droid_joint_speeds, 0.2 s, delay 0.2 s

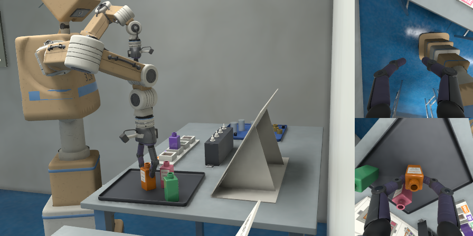R joints 106 65 -126 113 -68 -2 16, 315 -420 912, 0 0 -100, -49 87 0, 30, tips 0 -23 146, 0 24 146. L joints 153 52 -127 135 -76 36 -105, 269 333 1123, 0 0 -100, 0 -100 0, 34, tips 0 26 146, 0 -25 147. Torso joints 557. Base. Camera 360 -1686 1357, 4 98 -21, 100 -6 -5

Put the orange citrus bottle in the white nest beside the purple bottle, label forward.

[-0.04, -0.50, 0.29, 0.16, -0.12, 0.12, 1.26, 0.88, 0.000, 0.000, 0.000, 0.000, 0.000, 0.000, 0.00, 0.00, 0.00, -0.01, 0.00, 0.00, 0.00, 0.73, 0.000, 0.000, 0.000, 0.000, 0.000, 0.000, 0.000, 0.000, 0.000, 0.00]
